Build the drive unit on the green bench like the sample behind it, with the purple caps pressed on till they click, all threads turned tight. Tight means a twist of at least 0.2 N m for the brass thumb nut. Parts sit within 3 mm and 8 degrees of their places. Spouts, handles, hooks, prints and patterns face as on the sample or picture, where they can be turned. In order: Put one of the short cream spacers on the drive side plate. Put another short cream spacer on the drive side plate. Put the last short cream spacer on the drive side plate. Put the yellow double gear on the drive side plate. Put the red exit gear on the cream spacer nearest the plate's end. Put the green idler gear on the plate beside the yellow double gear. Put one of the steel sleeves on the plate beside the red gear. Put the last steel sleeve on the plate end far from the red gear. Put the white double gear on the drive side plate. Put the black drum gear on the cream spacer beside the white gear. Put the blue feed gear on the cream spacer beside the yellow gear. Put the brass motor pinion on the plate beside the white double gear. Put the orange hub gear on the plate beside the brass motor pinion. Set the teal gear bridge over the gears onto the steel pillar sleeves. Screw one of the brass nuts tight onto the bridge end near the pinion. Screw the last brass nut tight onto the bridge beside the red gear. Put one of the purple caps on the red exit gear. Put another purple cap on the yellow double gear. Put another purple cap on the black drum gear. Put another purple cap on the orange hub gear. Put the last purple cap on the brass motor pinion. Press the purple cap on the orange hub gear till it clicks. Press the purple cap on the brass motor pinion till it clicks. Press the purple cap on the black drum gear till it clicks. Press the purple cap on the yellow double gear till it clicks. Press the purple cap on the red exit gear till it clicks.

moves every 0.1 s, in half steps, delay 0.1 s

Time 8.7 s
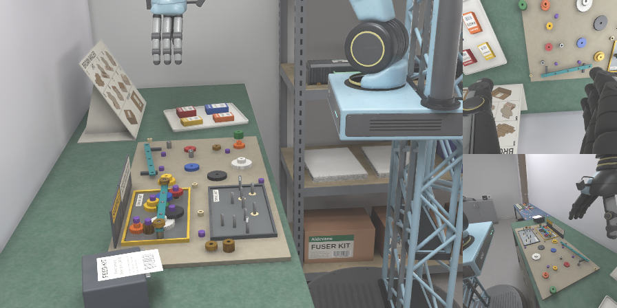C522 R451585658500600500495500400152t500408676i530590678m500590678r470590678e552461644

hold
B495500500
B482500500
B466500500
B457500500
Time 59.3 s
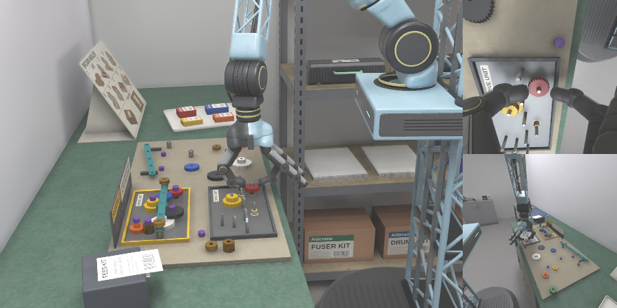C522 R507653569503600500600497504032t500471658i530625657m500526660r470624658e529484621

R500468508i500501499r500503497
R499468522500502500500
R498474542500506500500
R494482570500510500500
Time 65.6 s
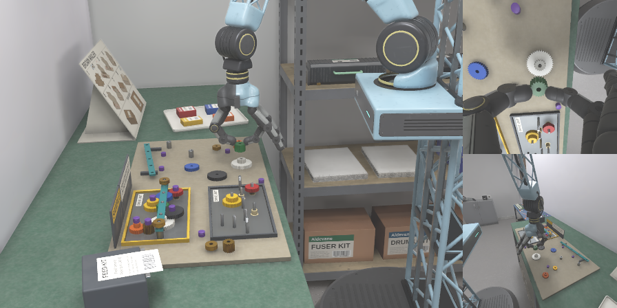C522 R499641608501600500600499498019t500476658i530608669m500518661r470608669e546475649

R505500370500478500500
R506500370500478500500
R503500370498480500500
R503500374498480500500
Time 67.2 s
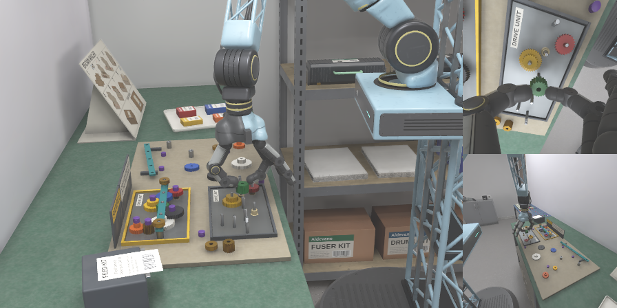C522 R501643550502600500595498530019t500476658i530608669m500518661r470609669e527485618

R502516498
R502512500
R500510500
R500510500
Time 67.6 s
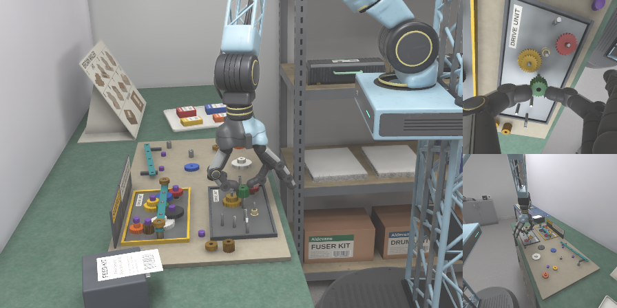C522 R501645550502600500595498530019t500476658i530608669m500518661r470609669e526486617

R500508500
R500508500
R500514500
R500522500
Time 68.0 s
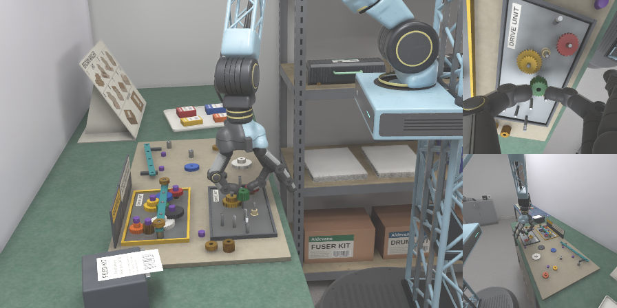C522 R501647550502600500595498530019t500476658i530608669m500518661r470609669e525488616

R500524502
R500524500
R500518500
R500510500
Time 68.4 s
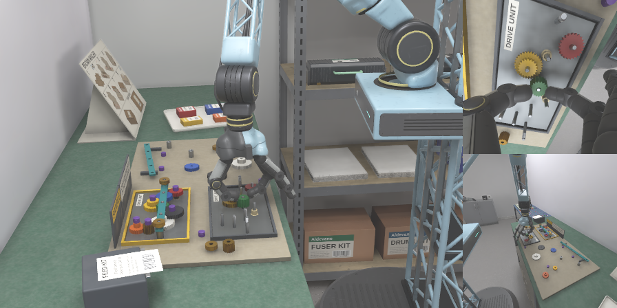C522 R501652550502600500595498530019t500476658i530608669m500518661r470609669e522490614

hold
hold
hold
Rt500501499m500498499
Rt500501500m500499500
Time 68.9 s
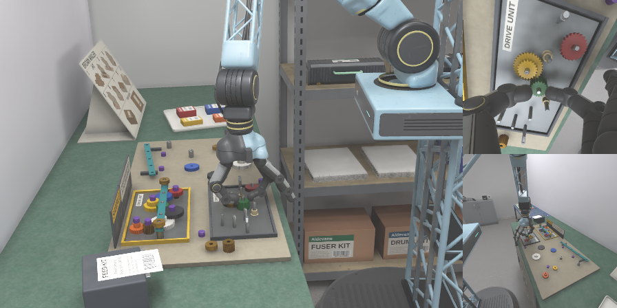C522 R501654550502600500595498530019t500476658i530608669m500518661r470609669e522491613

Rt500499500m500501500
hold
Rt500498500m500502500
Rt500497500i500507495m500505500r500507495
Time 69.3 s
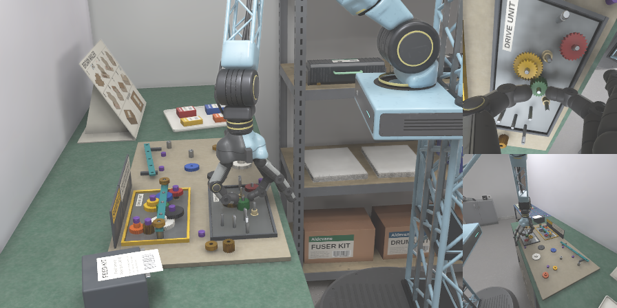C522 R501654550502600500595498530020t500476658i530608669m500519661r470609669e522491613

Rt500498500i500511493r500511493
Ri500511493r500511492
Rt500501500i500509493r500509493
Ri500505495
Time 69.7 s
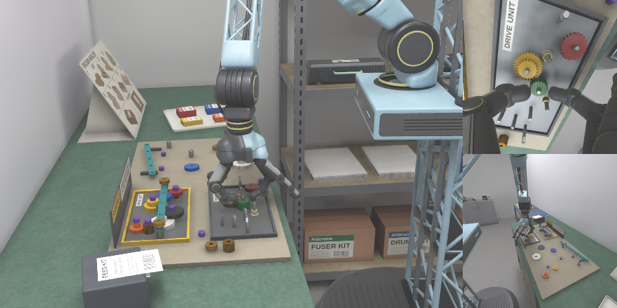C522 R501654550502600500595498530026t500474658i530620661m500523661r470619661e522491613

R500498500i500503497r500504497
R500492500i500503497
R498482506500502500500i500503497r500501499
R493474518500504500500
